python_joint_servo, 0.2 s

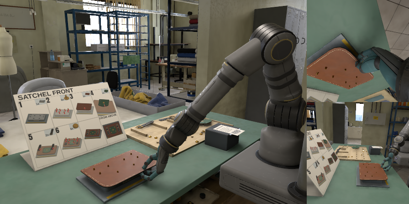R joints -95 30 -43 125 -67 -7 -52, 372 336 55, 89 28 -35, -42 26 -87, 1, tips 14 49 97, 21 59 107, 5 67 105. Torso joints 573. Base. Camera -171 805 450, 70 -67 -24, -69 -72 -1
arm.servo_j([-1.664, 0.523, -0.758, 2.183, -1.172, -0.124, -0.911])
arm.gripper.move(0.001)
arm.move_thumb(0.014, 0.049, 0.097)
arm.move_index(0.021, 0.059, 0.107)
arm.move_middle(0.005, 0.067, 0.105)
torso.move(0.573)
base.move(0.000, 0.000, 0.000)

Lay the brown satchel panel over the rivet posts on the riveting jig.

arm.servo_j([-1.666, 0.523, -0.759, 2.184, -1.171, -0.124, -0.911])
arm.gripper.move(0.007)
arm.move_thumb(0.014, 0.044, 0.098)
arm.move_index(0.021, 0.063, 0.106)
arm.move_middle(0.005, 0.071, 0.105)
